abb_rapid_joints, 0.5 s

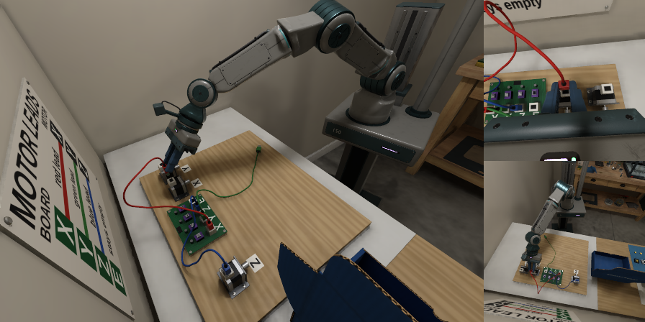R joints 16 53 -19 65 45 29 -41, 791 -311 984, 63 -15 -76, -24 -97 -1, 16. Torso joints 523. Base. Camera 977 163 1397, -53 -52 -67, -66 75 -5
MoveAbsJ [15.7,53.2,-18.7,64.6,45.1,29.4,-41.3], vmax, fine, tool0;
g_MoveTo 15.7;
Set_torso [522.8];
Set_base [0.0,0.0,0.0];

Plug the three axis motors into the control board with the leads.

MoveAbsJ [16.1,53.2,-18.0,65.1,45.7,28.8,-41.9], vmax, fine, tool0;
g_MoveTo 0.0;
